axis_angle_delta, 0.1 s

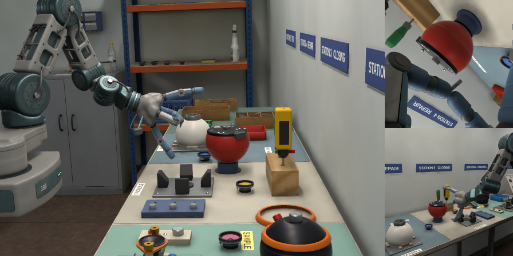R 486 388 156, 90 14 -42, -16 99 0, 1, tips 0 -9 127, 112 0 147, 0 11 127, -107 0 151. Base. Camera 638 -1193 467, -8 98 -20, 100 8 -4

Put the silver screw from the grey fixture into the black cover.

position: 2.6 -0.1 0.1; rotation: 0.18 -0.96 0.24 1.0; gripper: 0.0; thumb: 0.0 0.1 -0.1; index: 0.0 0.0 0.0; middle: 0.0 -0.3 -0.2; ring: 0.0 0.0 0.0
base: 0.0 0.0 0.0
